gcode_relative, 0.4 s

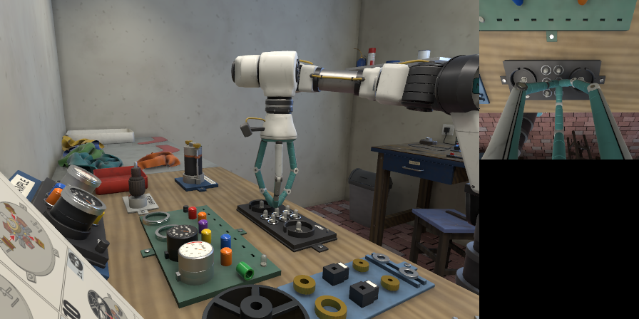R 477 -189 898, 0 0 -100, -34 -94 0, 0, tips 0 -6 199, 5 2 200, -5 2 200. Camera 746 386 1126, -30 -93 -20, -95 30 1

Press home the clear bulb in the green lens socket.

G91 G1 X-2.4 Y0.2 Z-24.6
